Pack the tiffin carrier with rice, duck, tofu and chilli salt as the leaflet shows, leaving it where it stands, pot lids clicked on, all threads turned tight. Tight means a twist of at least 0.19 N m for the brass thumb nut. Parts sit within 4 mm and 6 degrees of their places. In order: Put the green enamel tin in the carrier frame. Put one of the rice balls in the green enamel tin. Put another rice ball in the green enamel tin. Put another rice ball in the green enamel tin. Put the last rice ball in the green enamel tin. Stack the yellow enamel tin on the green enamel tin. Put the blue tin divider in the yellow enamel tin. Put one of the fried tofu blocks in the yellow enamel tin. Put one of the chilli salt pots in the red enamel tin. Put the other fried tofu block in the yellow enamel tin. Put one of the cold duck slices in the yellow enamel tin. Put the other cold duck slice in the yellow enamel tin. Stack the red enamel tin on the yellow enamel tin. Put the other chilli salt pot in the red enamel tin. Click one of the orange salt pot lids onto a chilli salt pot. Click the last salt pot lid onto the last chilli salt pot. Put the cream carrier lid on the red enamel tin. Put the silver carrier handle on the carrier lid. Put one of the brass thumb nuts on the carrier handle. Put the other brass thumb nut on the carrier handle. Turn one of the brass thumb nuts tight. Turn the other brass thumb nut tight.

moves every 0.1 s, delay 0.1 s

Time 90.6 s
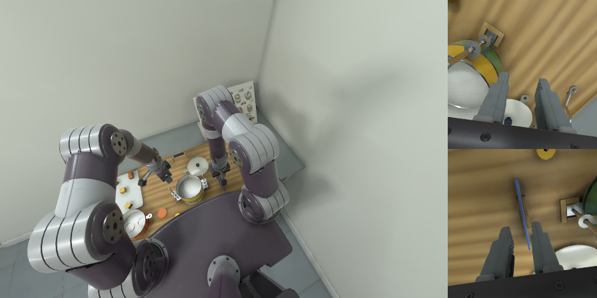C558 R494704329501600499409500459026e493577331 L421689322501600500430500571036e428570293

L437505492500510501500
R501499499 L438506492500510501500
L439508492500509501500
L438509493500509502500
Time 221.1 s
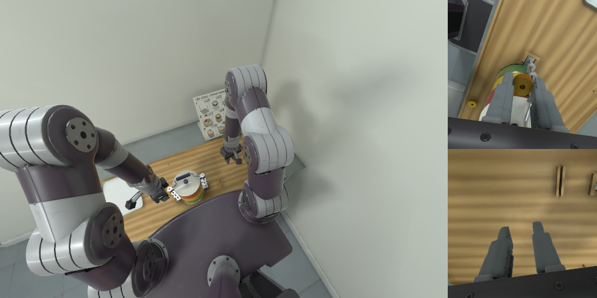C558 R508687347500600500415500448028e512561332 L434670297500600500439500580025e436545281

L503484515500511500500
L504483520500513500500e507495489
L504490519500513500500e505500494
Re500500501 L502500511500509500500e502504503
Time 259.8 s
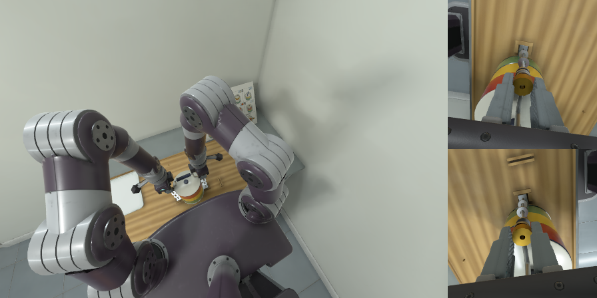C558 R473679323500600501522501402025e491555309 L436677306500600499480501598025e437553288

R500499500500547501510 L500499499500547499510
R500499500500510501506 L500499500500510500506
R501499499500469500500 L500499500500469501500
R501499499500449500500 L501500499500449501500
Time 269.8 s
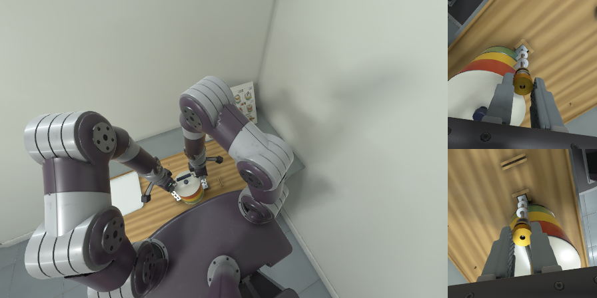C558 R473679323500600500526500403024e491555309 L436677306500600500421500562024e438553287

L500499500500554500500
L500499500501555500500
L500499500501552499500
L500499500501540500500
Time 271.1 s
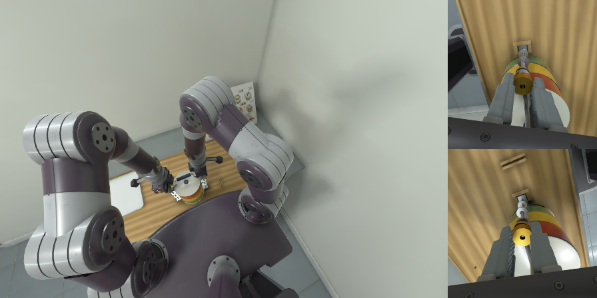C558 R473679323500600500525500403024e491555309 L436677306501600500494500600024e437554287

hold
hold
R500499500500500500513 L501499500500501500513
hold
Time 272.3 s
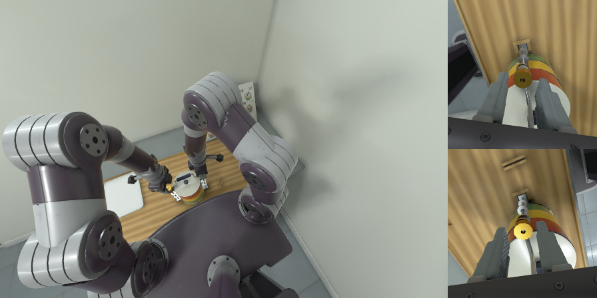C558 R475671324500600500525500403037e499547305 L434669305501600500500500600037e437546278

R536471516 L465471483
R537476516 L464476483
R532481514 L469481485
R523487510 L478487489
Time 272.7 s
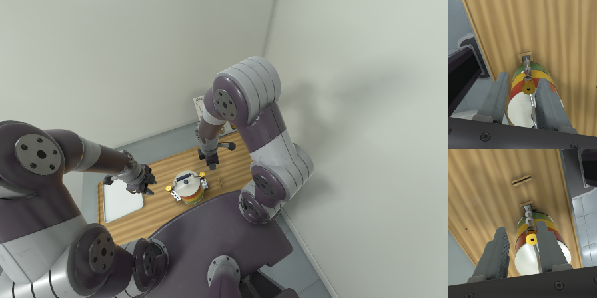C558 R488659330499600500525500403037e512541302 L420658299501600500500500600037e431540266

R514491506 L486492492
R507496502 L493496496
hold
hold
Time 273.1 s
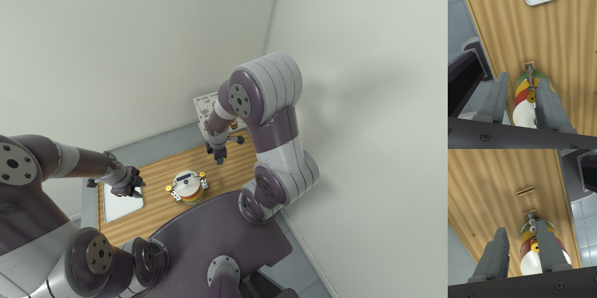C558 R493656332500600500525500403037e514540301 L415655297501600500500500600037e431539264

R501499500
hold
hold
hold
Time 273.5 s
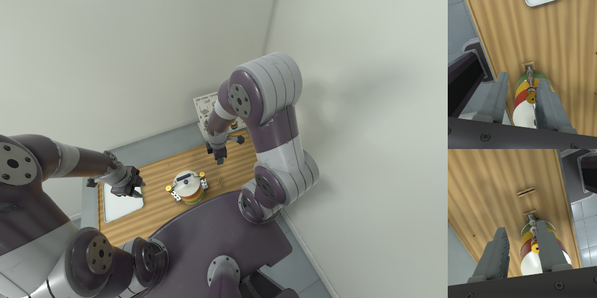C558 R494656332500600500525500403037e514540301 L415655297500600500500500600037e431539264

hold
hold
hold
hold
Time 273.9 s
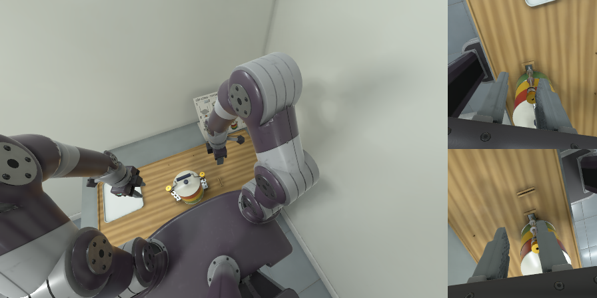C558 R494656332500600500525500403037e514540301 L415655297500600500500500600037e431539264

hold
hold
hold
hold
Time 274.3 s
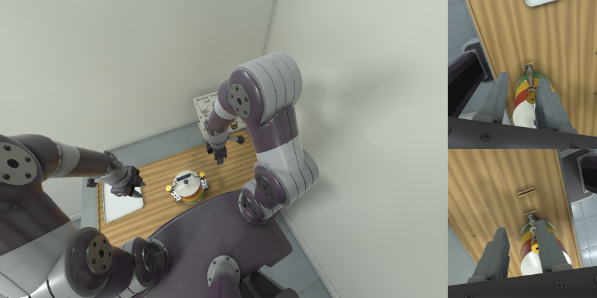C558 R494656332500600500525500403037e514540301 L415655297500600500500500600037e431539264

done
